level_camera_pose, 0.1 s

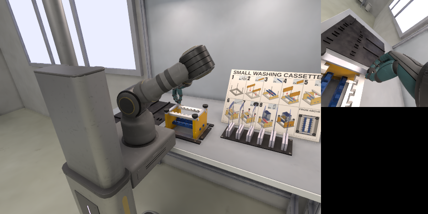R 69 377 939, 0 100 0, -57 1 82, 17, tips 16 25 106, 18 54 105, 2 54 103. Base. Camera 502, -3 40 92, 100 8 0
R517594485500600500443501582017t500500500i500500500m500500500 B500500500

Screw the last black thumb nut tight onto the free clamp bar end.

R517594485500600500484500599002t500532487i499484493m502485492
